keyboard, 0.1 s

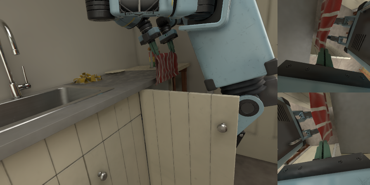R 222 16 988, 19 95 -26, -77 31 56, 2. L 95 16 815, 30 95 -8, 78 -29 -55, 2. Base. Camera 1064, -3 26 96, 99 12 0

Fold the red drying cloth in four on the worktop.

R> x1 L> x2
